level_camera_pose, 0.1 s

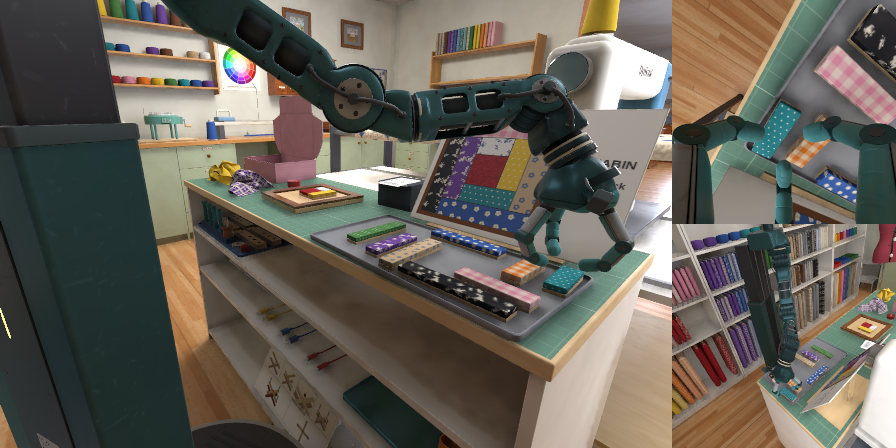R 338 218 468, 1 100 0, -66 0 75, 48, tips 0 -32 136, 28 16 136, -28 16 137. Base. Camera 261, 0 31 95, 100 1 0
R585555367501600500434500575048t500500500i500500500m500500500 B500500500

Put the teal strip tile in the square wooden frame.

R584555367500600500434500575050t500498502i501501502m499501502
